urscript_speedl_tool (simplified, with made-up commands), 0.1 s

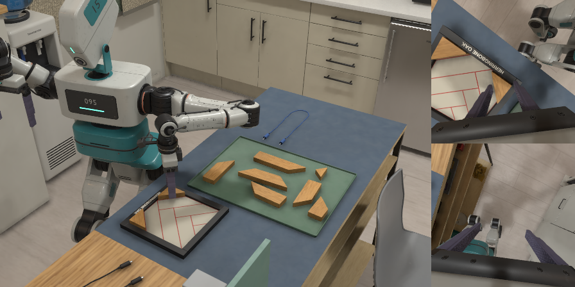R -696 866 1461, 0 100 0, -95 0 31, 128. L -168 1086 1351, 0 100 0, -19 0 98, 59. Base. Camera 1120, -1 55 83, 100 1 0

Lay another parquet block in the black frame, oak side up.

right: speedl(in_tool([0.000, 0.000, 0.000, 0.00, 0.00, 0.00]), a=5)
right: rq_move(0)
left: speedl(in_tool([0.001, 0.000, -0.026, 0.00, 0.00, 0.00]), a=5)
left: rq_move(137)
set_base([0.000, 0.000, 0.00])
